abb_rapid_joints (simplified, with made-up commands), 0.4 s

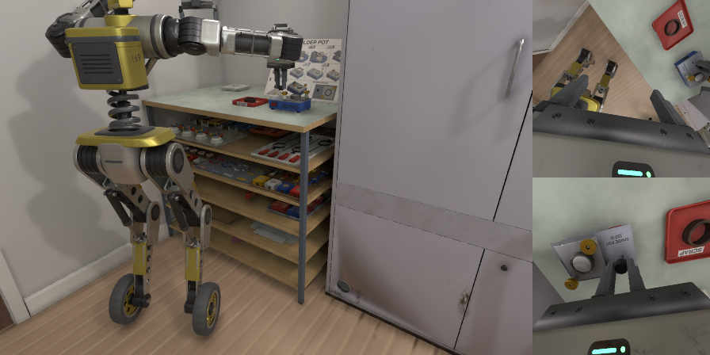R joints 63 72 -55 92 -98 99 42, 431 -435 943, 0 0 -100, 43 90 0, 21. L joints 125 -13 -83 68 -57 100 -83, 320 -142 1166, 0 0 -100, 20 -98 0, 110. Torso joints 395. Base. Camera -974 -631 1156, 90 17 -41, 18 -98 -3
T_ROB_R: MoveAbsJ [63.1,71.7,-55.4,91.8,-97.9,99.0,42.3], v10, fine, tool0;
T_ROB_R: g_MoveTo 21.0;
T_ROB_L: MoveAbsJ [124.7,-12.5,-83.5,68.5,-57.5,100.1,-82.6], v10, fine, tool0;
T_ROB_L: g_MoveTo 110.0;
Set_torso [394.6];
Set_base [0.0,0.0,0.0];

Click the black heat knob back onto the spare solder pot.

T_ROB_R: MoveAbsJ [61.9,71.7,-55.8,91.8,-98.2,97.5,42.2], v30, fine, tool0;
T_ROB_R: g_MoveTo 0.0;
Set_base [0.1,0.1,0.0];
